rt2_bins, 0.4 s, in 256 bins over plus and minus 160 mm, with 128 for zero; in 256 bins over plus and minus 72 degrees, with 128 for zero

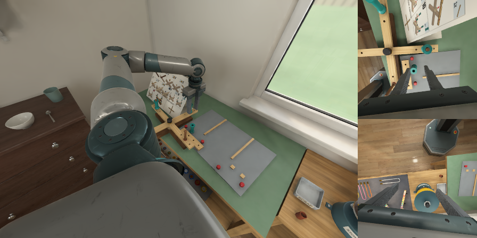R 603 -303 391, 0 0 -100, 0 100 0, 128. L 444 561 166, 1 1 -100, 98 20 1, 48. Base. Head 62 45. Camera 93 73 691, 33 62 -71, 88 -47 0

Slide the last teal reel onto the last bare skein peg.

0 128 128 128 128 128 128 0 121 111 89 128 128 128 160 128 128 128 128 128
